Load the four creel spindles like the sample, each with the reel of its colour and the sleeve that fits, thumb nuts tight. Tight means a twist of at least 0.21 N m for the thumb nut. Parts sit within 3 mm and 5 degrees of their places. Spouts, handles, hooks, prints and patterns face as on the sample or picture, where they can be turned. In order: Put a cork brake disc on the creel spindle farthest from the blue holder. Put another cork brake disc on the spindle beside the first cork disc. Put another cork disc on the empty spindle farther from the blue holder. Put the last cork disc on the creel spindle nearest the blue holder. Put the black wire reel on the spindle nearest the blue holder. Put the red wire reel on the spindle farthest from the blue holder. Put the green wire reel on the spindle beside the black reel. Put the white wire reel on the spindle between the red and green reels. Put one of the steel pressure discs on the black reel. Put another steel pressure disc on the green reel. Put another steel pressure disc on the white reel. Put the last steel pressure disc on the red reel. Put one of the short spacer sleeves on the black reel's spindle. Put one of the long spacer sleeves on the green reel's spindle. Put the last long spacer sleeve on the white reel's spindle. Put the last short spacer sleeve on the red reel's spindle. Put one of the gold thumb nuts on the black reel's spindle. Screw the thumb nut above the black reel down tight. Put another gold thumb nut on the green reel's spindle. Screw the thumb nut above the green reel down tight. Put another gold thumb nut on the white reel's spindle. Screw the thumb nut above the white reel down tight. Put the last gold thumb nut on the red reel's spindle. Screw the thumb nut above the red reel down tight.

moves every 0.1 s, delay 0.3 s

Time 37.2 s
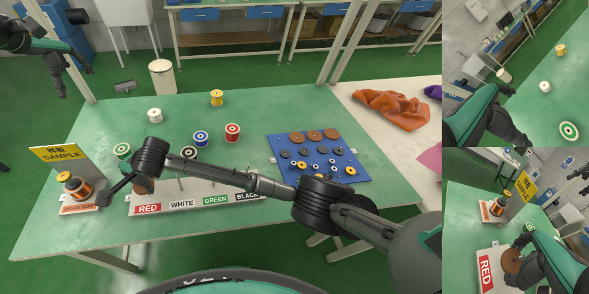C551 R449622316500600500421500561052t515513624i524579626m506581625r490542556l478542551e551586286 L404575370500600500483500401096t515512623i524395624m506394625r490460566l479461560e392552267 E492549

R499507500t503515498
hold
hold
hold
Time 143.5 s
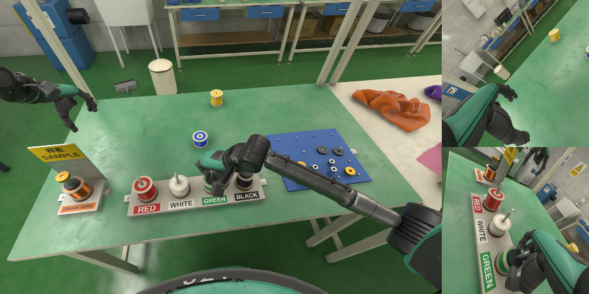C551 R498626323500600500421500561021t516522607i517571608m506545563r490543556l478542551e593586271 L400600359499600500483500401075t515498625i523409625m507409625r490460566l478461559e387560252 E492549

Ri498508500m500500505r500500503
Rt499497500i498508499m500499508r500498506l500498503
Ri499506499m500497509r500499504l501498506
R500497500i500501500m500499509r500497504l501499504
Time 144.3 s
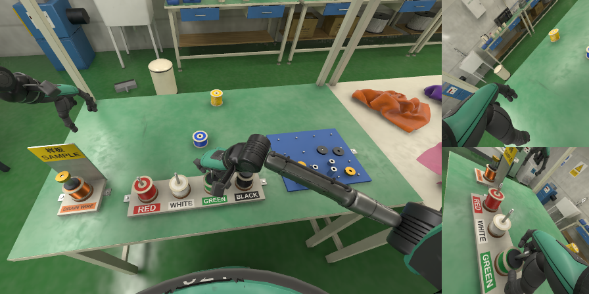C551 R498625323500600500421500561031t515516607i516581607m506543575r490540562l478540557e593586271 L400600359499600500483500401075t515498625i523409625m507409625r490460566l478461559e387560252 E492549

R542473516r500501501l501500501
R549485518500502500500
R553495519500502500500m500500499
R554500520500503500500l500499501
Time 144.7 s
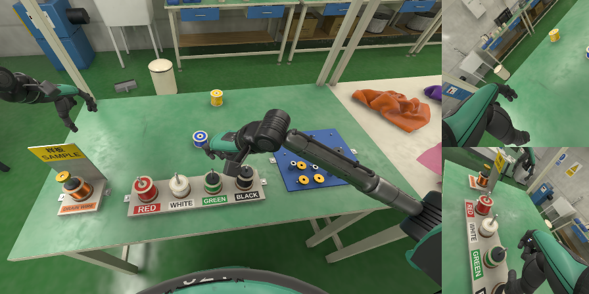C551 R509608327500600500423500563030t515516607i516579607m506544575r490540565l478540558e601579273 L400600359500600500483500401075t515498625i523409625m507409625r490460566l478461559e387560252 E492549

R554504520500503500500
R553506520499503500500
R553508520500503500500
R553509520500503500500
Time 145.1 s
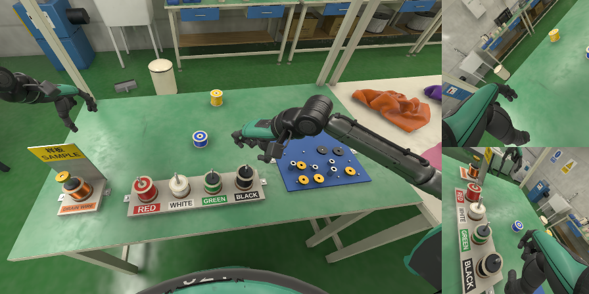C551 R528607334500600501424500565030t515516607i516579607m506544574r490540566l479539559e612571268 L400600359500600500483500401075t515498625i523409625m507409625r490460566l478461559e387560252 E492549

R553511520500503500500
R552511520500503500500
R552513520500503500500
R552513520500503499500
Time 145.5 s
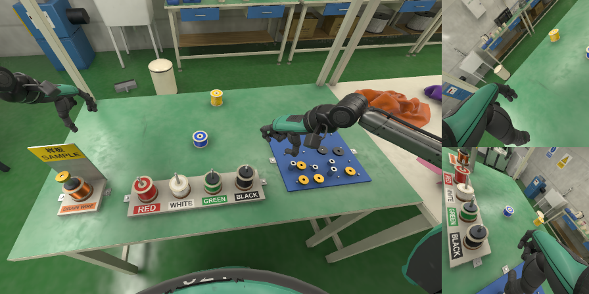C551 R549611342500600500427500568030t515516607i516579607m506544574r490540566l478539560e621560262 L400600359500600500483500401075t515498625i523409625m507409625r490460566l478461559e387560252 E492549

R552515519500503499500
R551516519
R550519518500502500500
R548522518500502500500
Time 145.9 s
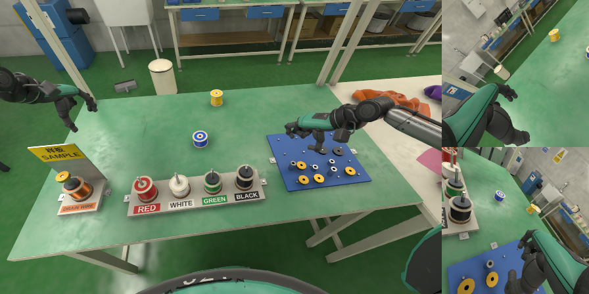C551 R570616350500600500430500571030t515516607i516579607m506544574r490540566l478539560e624555259 L400600359500600500483500401075t515498625i523409625m507409625r490460566l478461559e387560252 E492549

R544527516501503500500
R536532514
R523534508500501499500
R510531504500501499500
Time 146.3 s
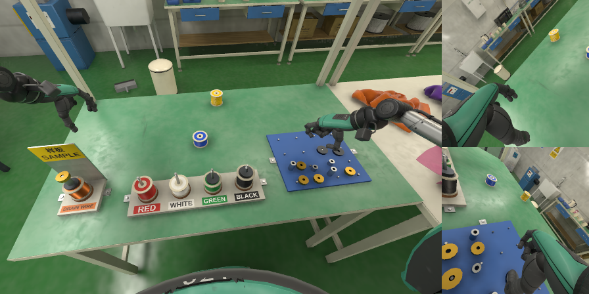C551 R592625358499600500432499573030t515516607i516579607m506544574r490540566l478539560e621560261 L400600359499600500483500401075t515498625i523409625m507409625r490460566l478461559e387560252 E492549

R502523501
R500515500
R500507500
hold
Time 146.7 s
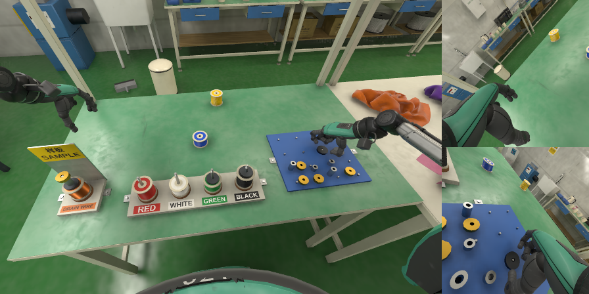C551 R598637360499600500433500574030t515516607i516579607m506544574r490540566l478539560e617566263 L400600359499600500483500401075t515498625i523409625m507409625r490460566l478461559e387560252 E492549

hold
Rt501500500
hold
Rt501505499i501495500
hold
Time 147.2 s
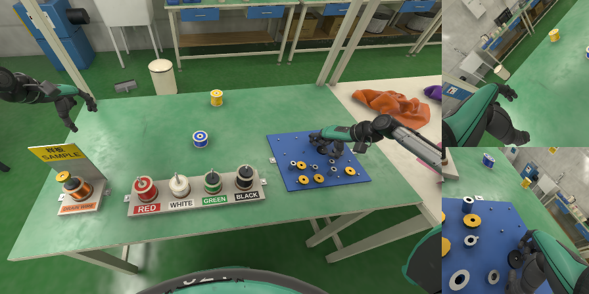C551 R598639360500600500433500575030t516516607i516579607m506544574r490540566l478539560e616568264 L400600359499600500483500401075t515498625i523409625m507409625r490460566l478461559e387560252 E492549

Ri501495500
Rt500503500i500495500
Rt500503500
Ri500496500
Rt500499500i500499500
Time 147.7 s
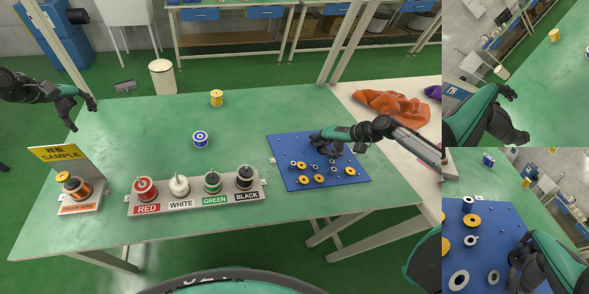C551 R598639360500600500433500575023t516520606i517573607m506544574r490540566l478539560e616568264 L400600359499600500483500401075t515498625i523409625m507409625r490460566l478461559e387560252 E492549

Rt500501499i500497499m500500498r500500499l501501499
Rt501505499i501494498m500500497r500500497l501500497
Rt501506499i501493498m500500497
R500497500t501507498i501492498m500500497r500500497l501500497
R500493500t500508498m500500497r500500497l501501497
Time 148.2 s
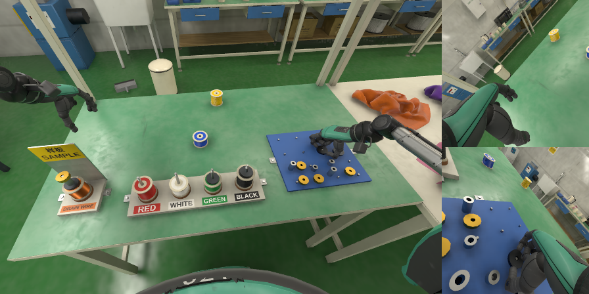C551 R598639360500600500433500575021t516521606i517571607m506544573r490540565l479539559e616568264 L400600359499600500483500401075t515498625i523409625m507409625r490460566l478461559e387560252 E492549

R500490500t500508498i501492498m500500497
R499488500m500500497r500500497l500500498
R495485498500499500500m500500497r500501497l500500498e506490499
R487480496500498500500e509486497
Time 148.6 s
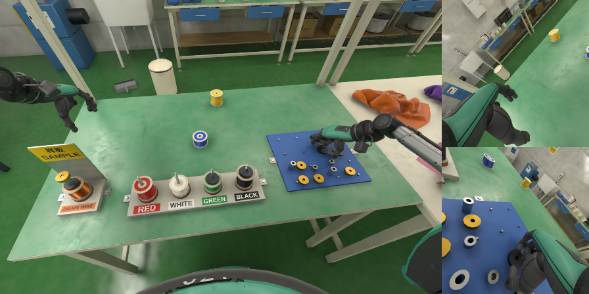C551 R598638360500600500433500575020t517522606i517570607m506544569r490540562l479540555e616567263 L400600359499600500483500401075t515498625i523409625m507409625r490460566l478461559e387560252 E492549

R475477492500496500500m500500497r500501497l500501498
R461478487500495500500
R452479484500494500500
R447481482500494501500m500501498r500501499l500501499
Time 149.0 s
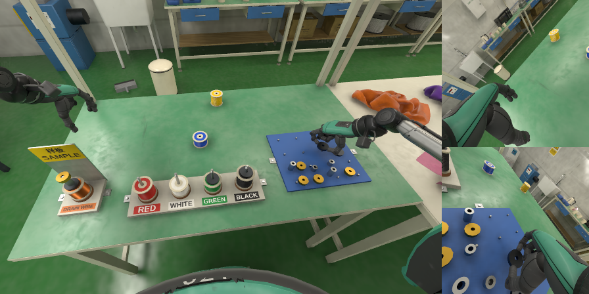C551 R593631358500600500431500573019t517523606i517570608m506544566r490541558l479540553e620562262 L399600359499600500483500401075t515498625i523409625m507409625r490460566l478461559e387560252 E492549

R447483482499493501500
R447484482499493501500
R446485483500492500500r499501499
R446485483500492500500
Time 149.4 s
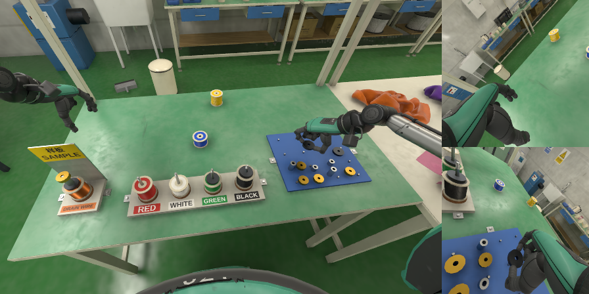C551 R576624353500600501426500568020t517523606i517570608m506544563r490541557l478541551e622559260 L400600359499600500483500401075t515498625i523409625m507409625r490460566l478461559e387560252 E492549

R446486482500492500500
R446485482500492501500
R446486482500491501500
R446487482499491501500
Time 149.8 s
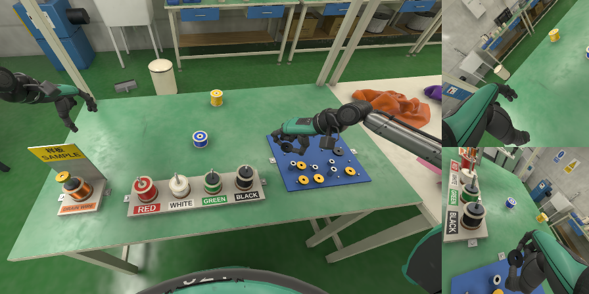C551 R552617345501600500419500558020t517523606i517570608m506545563r490542556l478541551e619562263 L400600359499600500483500401075t515498625i523409625m507409625r490460566l478461559e387560252 E492549

R446487482500491500500
R445487482500491500500
R445488482500492500500
R446489482500492501500
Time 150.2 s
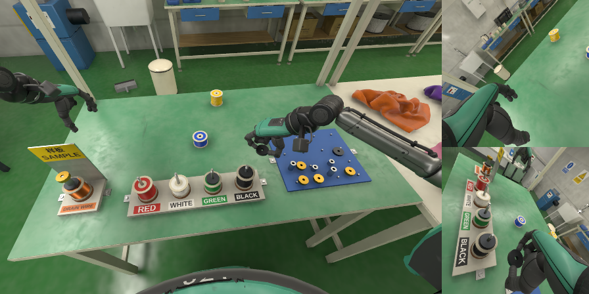C551 R530612338500600500412500548020t517523606i517570608m506545563r490542556l478541551e612570269 L400600359499600500483500401075t515498625i523409625m507409625r490460566l478461559e387560252 E492549

R446489482500492501500
R446490482500492500500
R445491482500493500500
R445493482500493500500
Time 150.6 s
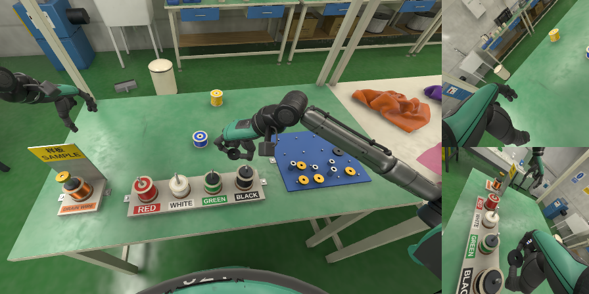C551 R511608332500600500408500539020t517523606i517570608m506545563r490542556l478541551e603575276 L400600359499600500483500401075t515498625i523409625m507409625r490460566l478461559e387560252 E492549

R447497483500494501500
R449502483500494501500
R459509486500495501500
R472515490
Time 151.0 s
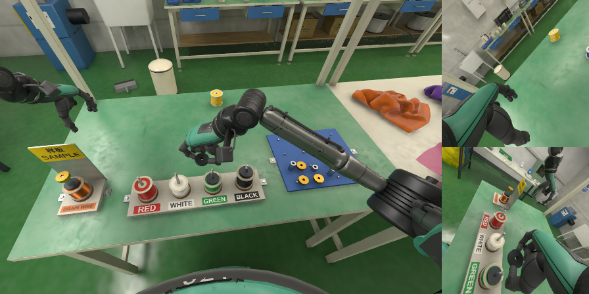C551 R489605325500600500405500530020t517523606i517570608m506545563r490542556l478541551e587580284 L400600359499600500483500401075t515498625i523409625m507409625r490460566l478461559e387560252 E492549

R486516495501499500500
hold
hold
hold
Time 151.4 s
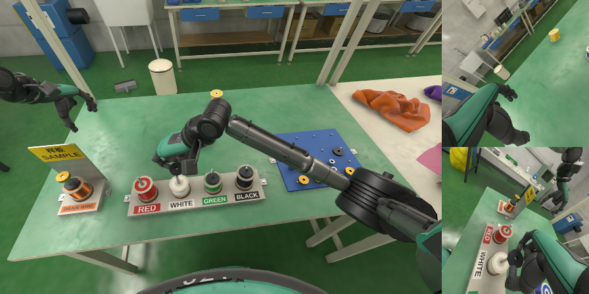C551 R474610320500600500403500524020t517523606i517570608m506545563r490542556l478541551e574583287 L400600359499600500483500401075t515498625i523409625m507409625r490460566l478461559e387560252 E492549

R500500500
hold
R500502499i502491496r500501500
R501503499
R501504500
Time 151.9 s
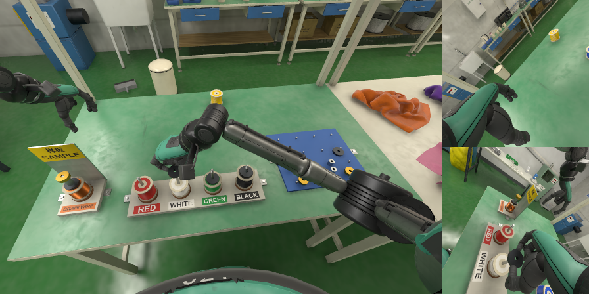C551 R473611320500600500403500524020t517523606i517570608m506545563r490542556l478541551e573584287 L400600359499600500483500401075t515498625i523409625m507409625r490460566l478461559e387560252 E492549

R500503501
R499505501500502500500
R500506500500506500500
R500507499500512500500
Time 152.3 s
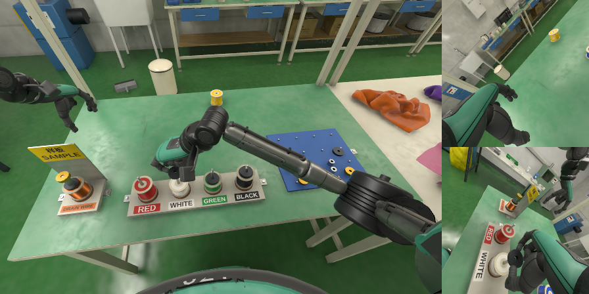C551 R474612320500600500403500524020t517523606i517570608m506545563r490543556l478541551e574584286 L400600359499600500483500401075t515498625i523409625m507409625r490460566l478461559e387560252 E492549

R501506499500517500500
R500506499500520500500
R500506500500520500500
R500509499500517500500
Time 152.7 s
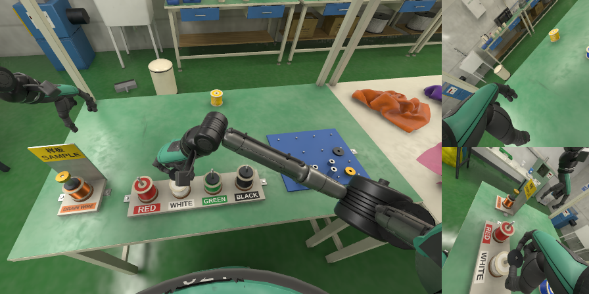C551 R474615320500600500407500538020t517523606i517570608m506545563r490543556l478541551e573586284 L400600359499600500483500401075t515498625i523409625m507409625r490460566l478461559e387560252 E492549

R500513499500513500500
R500517500500508500500
R500520500
R500517499
